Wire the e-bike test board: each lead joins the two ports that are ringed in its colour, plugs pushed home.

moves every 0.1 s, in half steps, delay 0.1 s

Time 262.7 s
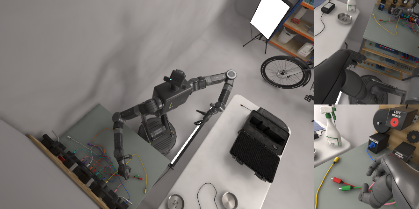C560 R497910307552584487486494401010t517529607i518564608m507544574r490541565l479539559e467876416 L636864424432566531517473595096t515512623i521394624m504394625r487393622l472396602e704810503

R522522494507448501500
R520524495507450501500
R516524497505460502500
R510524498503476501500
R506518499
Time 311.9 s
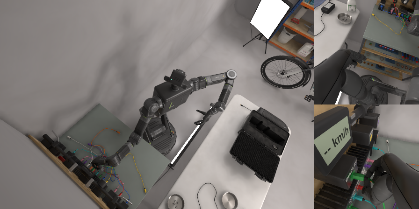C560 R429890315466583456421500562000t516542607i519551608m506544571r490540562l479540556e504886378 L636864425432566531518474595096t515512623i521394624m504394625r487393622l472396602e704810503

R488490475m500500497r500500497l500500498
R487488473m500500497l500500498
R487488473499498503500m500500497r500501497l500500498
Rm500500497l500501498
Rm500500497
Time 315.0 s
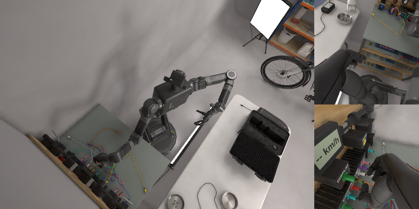C560 R433884319465583456421500561010t518529606i518565608m506544574r490540566l479539559e506889380 L636864424432566531518473595096t515512623i521394624m504394625r487393622l472396602e704810503

R484524481
R489520485
R493512490
R498504496
R500500500
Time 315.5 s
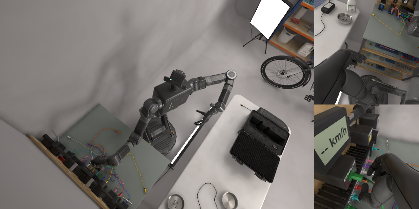C560 R429890315465583456421500561010t518529606i518565608m506544574r490540566l479539559e505888379 L636864424432566531518473595096t515512623i521394624m504394625r487393622l472396602e704810503

hold
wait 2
Rt500504500i501495500
hold
Ri501495500
Rt500502500i500495500
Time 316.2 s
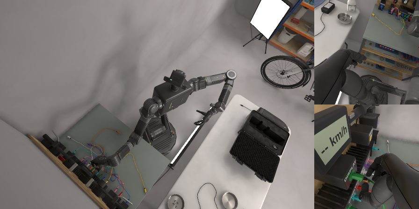C560 R429890315465583456421500561005t518532607i518561608m506544574r490540566l479539559e505888379 L636864424432566531518473595096t515512623i521394624m504394625r487393622l472396602e704810503

Rt500502500i500495500
Rt500502500i500495500
Rt500503500i501495500
Rt500503500i501495500
Rt500503500
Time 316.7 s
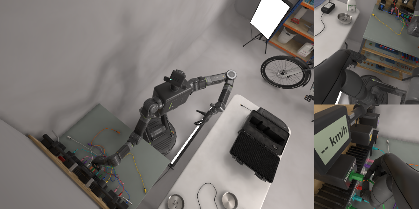C560 R429890315465583456421500561000t518535607i519555608m506544574r490540566l479539559e505888379 L636864424432566531518473595096t515512623i521394624m504394625r487393622l472396602e704810503

Rt500503500i500496499
Rt500504499i500495498
Rt500505499
Rt501503498i501497498
Rt501507496i502493496m500500498r500500498l500500498
Rt501511493i502489493m500500497r500500497l501500497
R502496499t501512493i501489492m500500497
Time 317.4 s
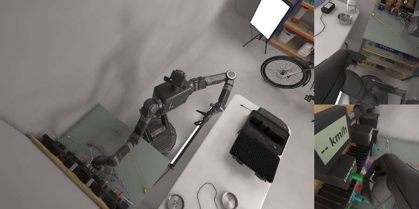C560 R429890315465583456421500561000t518537607i520552608m506544574r490540565l478539559e505888379 L636864424432566531518473595096t515512623i521394624m504394625r487393622l472396602e704810503

R502494495i500489493m500500497r500500497l501501497
R502494490m500500497r500500497
R500494487m500500497l500500498
R498494486m500500497r500501497l500500498
R492496484m500500497l500500498
